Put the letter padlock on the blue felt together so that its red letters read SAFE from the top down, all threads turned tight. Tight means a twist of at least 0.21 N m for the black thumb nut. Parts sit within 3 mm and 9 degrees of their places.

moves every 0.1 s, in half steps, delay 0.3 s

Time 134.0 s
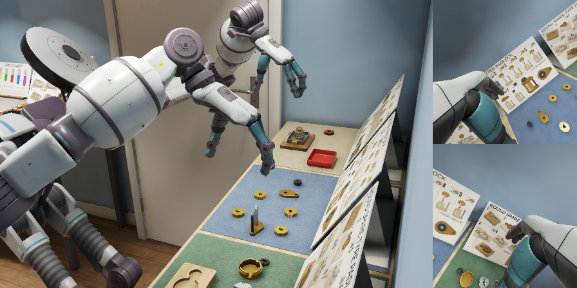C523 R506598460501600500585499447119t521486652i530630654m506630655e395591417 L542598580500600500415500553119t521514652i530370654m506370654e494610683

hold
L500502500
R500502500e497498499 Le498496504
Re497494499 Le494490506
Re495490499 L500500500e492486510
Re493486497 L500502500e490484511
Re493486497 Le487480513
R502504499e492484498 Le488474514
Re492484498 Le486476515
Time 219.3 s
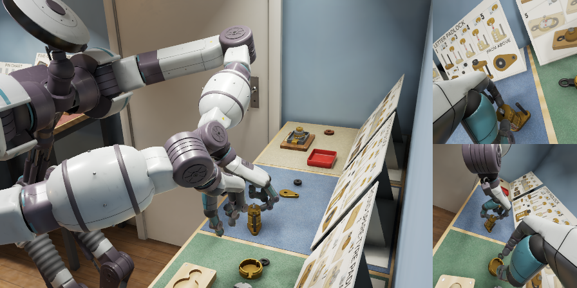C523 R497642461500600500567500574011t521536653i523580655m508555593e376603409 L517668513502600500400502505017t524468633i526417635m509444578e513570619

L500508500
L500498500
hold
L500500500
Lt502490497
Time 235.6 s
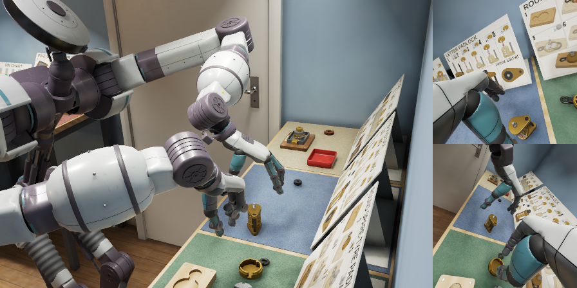C523 R497641461500600500567500574011t521536653i523580655m508555593e376603409 L517647511501600498400501503119t522513652i534371654m509375655e511562623

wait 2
R490500476 L515502521500498500500t500495501i500501500m500501500
R478500448 L529504545500494500500t500492501i500504500m500504500
R465500421 L547508575500484500500t500489501i500506500m500507500e492506565
R458500409 L558508594502474499500t500489500i500506499m500510500e489506572
R463498418 L566508603502468499500t500489500i500505498m500511500e488514577
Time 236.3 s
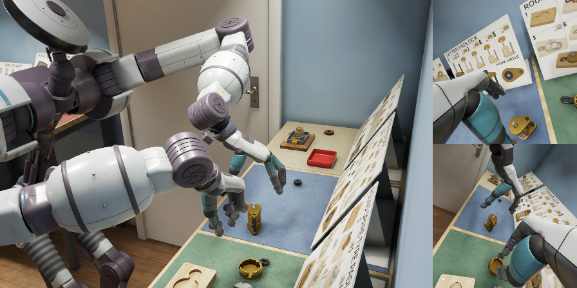C523 R495642458500600500567500574011t521536653i523580655m508555593e373603408 L519648514501600498400501502117t522511653i533375655m509370655e511564628

R474500441 L571510607502464499500t499489500i500506499m500511500e486518571
R489500469 L573514610503462498500t500489500i500507500m500511500e485518569
L572520609503462498500t500489500i500509500m500511500e486522562
L571526607503462498500t500489500i500511500m500511500e486522555
L568536604503462498500t500490500i500511500m500511500e488524547
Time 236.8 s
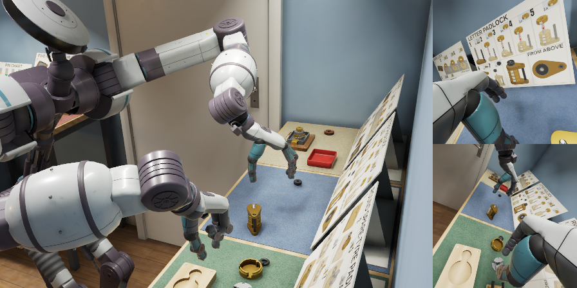C523 R486641439501600501567499574011t521536653i523580655m508555593e362604406 L536650540502600499403501475087t521493653i533386655m509386655e507567648

L560552593503466498500t500491500i500511500m500511500e492524533
L549564575503472498500t500492500i500510500m500511500
L531564549503482498500t500499500i500510500m500505500
L518552522t500499500i500505500m500505500
L504532507t500498500i500504500m500503500
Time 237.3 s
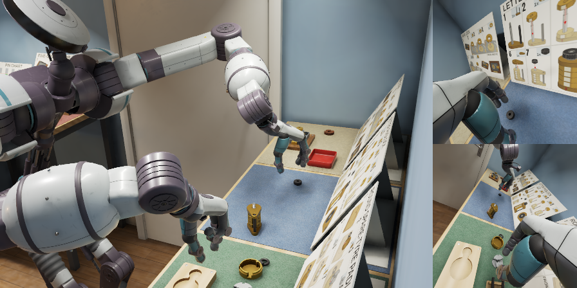C523 R486641439500600500567500574011t521536653i523580655m508555593e363604406 L553660567502600501416503445054t521478653i533402655m509403655e505575660

Lm500503500
Lt500496499i500504499m500503499
L500500500t500499500i501500500m500501500
hold
hold
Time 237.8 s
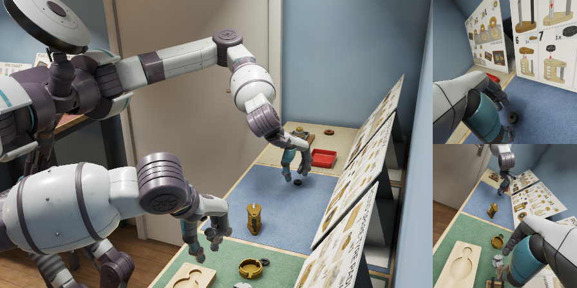C523 R487641438500600500567500574011t521536653i523580655m508555593e363604406 L557669572503600502419504441043t521474653i533411655m509410655e505578660

R502502499
R503502501
hold
hold
hold
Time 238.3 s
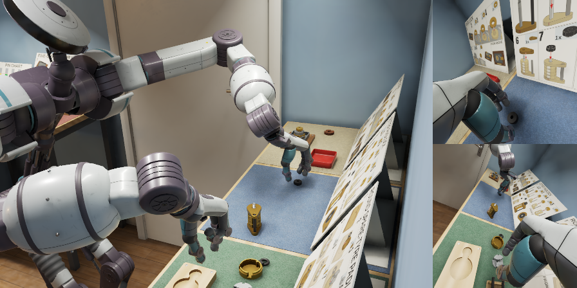C523 R487641438500600500567500574011t521536653i523580655m508555593e363604406 L557669572503600502419504441042t521474653i534411655m509411655e505578660

Rt500499501i500503501m500500501
Rt499488503i500515503m500501513
Rt499471503i499531502m498512538
Rt501463500i504540499m497546556
Rt501463496i506534496m498571545
Ri507519496m500562521
Rm501534503
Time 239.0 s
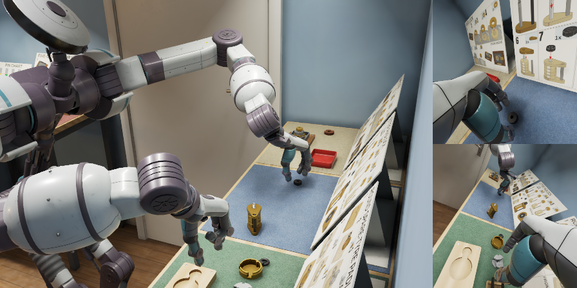C523 R487641439500600500567500574058t521510656i523610657m506567633e363604406 L557669572503600502419504441042t521474653i534411655m509411655e505578660

Rm500511500
hold
hold
hold
hold
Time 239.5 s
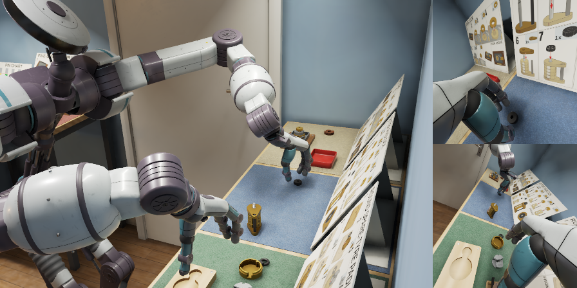C523 R487641439500600500567500574119t521487652i530629653m506630655e363604406 L557669572503600502419504441042t521474653i534411655m509411655e505578660

L502502499
L506506499
L508508498498498501500
L505508497
L505506497
L506506499
L504506500
L502508499e501494495
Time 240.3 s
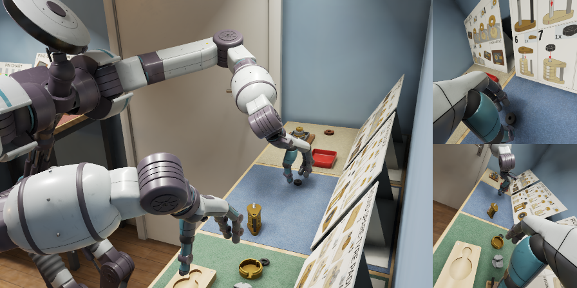C523 R487642439500600500567500574119t521487652i530629653m506630655e363604406 L558671571503600502420503440042t521474653i534411655m509411655e506579659

L500510500e501494495
L500508500e501500497
Re500494500 L500510500
L500510500e502506499
L502508499
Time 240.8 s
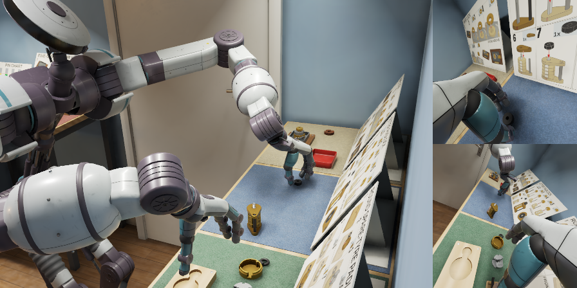C523 R487641438500600500567500574119t521487652i530629653m506630655e363604406 L559673571503600502420503440042t521474653i534411655m509411655e506578658

L499514503
L500500500
hold
hold
R500500500
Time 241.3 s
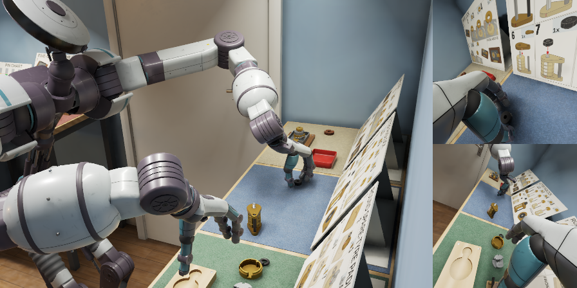C523 R487641439500600500567500574119t521487652i530629653m506630655e363603406 L559675571503600501420503440042t521474653i534411655m509411655e506580657

Lt500499500
hold
Ri500498501
Rt500503501i500497501m500497500
Ri500495502m500499500 L500502500i500501500
Rt500506502i500493502m500498500 L499502498502502499500t500496500i500505500m500504500
Rt500501500i500499500m500498500 Lt500493500i500508500m500507500
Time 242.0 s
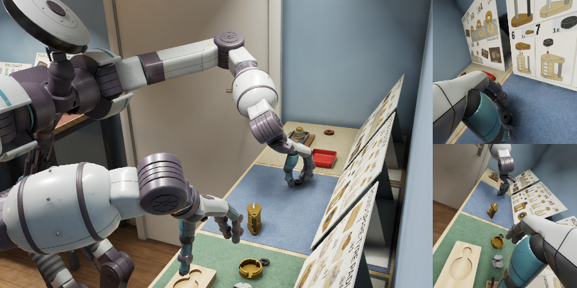C523 R487642438500600500567500574119t521487652i530629654m506630655e363603406 L559675571503600502420503440042t521473653i534411655m509411655e506580657

Rt500503501i500501500m500499500 Lt500490500i500510500m500510500
Rt500499500m500499500 Lt500488500i500506500m500510500
Rm500499500 Lt500496500i499506500m500505500
Lm500504500
Lt500496498i499503499m500503498
